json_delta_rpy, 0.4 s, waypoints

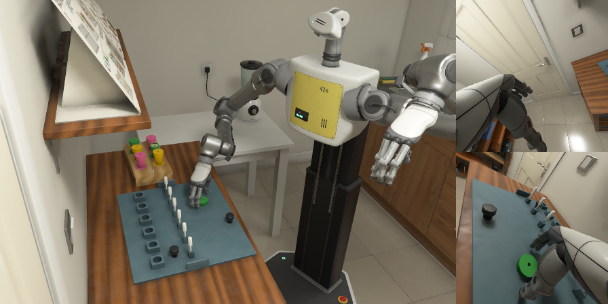R 451 -269 896, 0 0 -100, 94 35 0, 87, tips 10 0 134, 25 102 136, 7 106 135, -11 44 71. L 510 484 1426, 0 0 -100, -100 0 0, 104, tips 9 10 133, 25 -112 135, 7 -113 135, -11 -113 131. Base. Camera 1328 794 1901, -60 -63 -49, -73 68 2

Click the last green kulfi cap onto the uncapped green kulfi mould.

{"right": {"position": {"x": 0.1, "y": -0.6, "z": -9.3}, "rotation": {"roll": 0.0, "pitch": -0.1, "yaw": -0.1}, "grip": 0.54, "thumb": {"thumb_x": 3.0, "thumb_y": 17.2, "thumb_z": -0.1}, "index": {"index_x": 0.2, "index_y": -17.7, "index_z": -0.1}, "middle": {"middle_x": 0.0, "middle_y": -18.3, "middle_z": 0.0}, "ring": {"ring_x": 0.0, "ring_y": 0.1, "ring_z": 0.1}}, "left": {"position": {"x": -0.1, "y": -0.2, "z": 0.1}}, "base": {"forward": -0.1, "left": 0.0, "turn_left": 0.0}}
